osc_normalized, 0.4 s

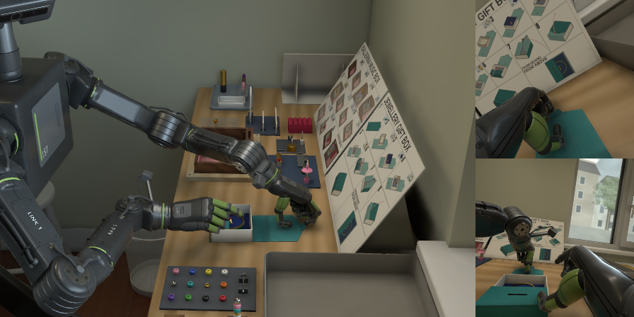R 498 -19 69, 64 45 -62, 76 -25 60, 45, tips 25 8 122, 15 92 126, 6 43 74, -9 40 66, -21 39 60. L 672 72 2, 13 -11 -99, -98 -13 -11, 15, tips 17 -25 107, 17 -68 108, 6 -43 75, -10 -40 66, -21 -39 59. Base. Camera 656 -1288 900, -9 88 -46, 99 10 0

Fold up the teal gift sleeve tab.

[0.000, 0.000, 0.000, 0.000, 0.000, 0.000, -0.28, 0.011, 0.005, -0.001, 0.000, 0.000, 0.000, 0.000, 0.000, 0.000, 0.000, 0.000, 0.000, 0.000, 0.000, 0.000, 0.015, 0.000, -0.041, -0.030, 0.239, 0.000, 0.69, 0.000, 0.000, 0.000, 0.000, 0.000, 0.000, 0.000, 0.000, 0.000, 0.000, 0.000, 0.000, 0.000, 0.000, 0.000, 0.000, 0.000, 0.000]
